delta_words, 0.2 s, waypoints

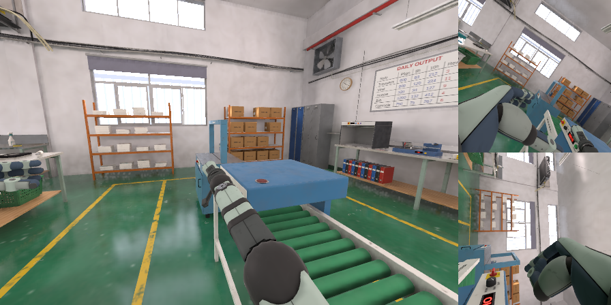R -66 208 685, 15 44 88, -63 -64 43, 0, tips 18 37 68, 14 40 105, 5 36 63, -8 34 55. L -314 80 258, 69 4 72, 72 8 -69, 81, tips 13 10 103, 18 -89 104, 3 -89 105, -11 -90 102. Camera 1268, 0 17 99, 100 0 0

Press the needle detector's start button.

R right 17 down 37 away 19 tipaway 9 cw 8 tipright 16t500500500i500500500m500500501r500500500 L right 0 tipaway 0
